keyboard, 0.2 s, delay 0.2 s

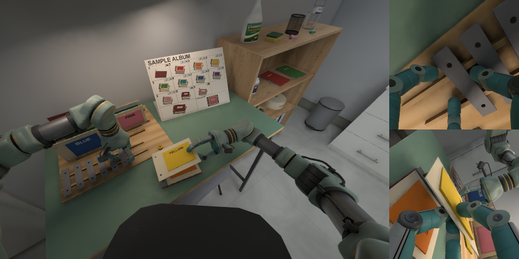R -15 479 338, -93 11 -36, -35 -54 77, 0, tips 0 -7 146, 10 6 147, -6 2 145. L -285 533 353, 0 100 0, -89 0 -45, 45, tips 0 31 147, 26 -15 146, -27 -15 146. Base. Camera 560, 0 73 69, 100 0 0

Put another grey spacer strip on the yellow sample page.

R> a1 f4 s1 z18 L> x1
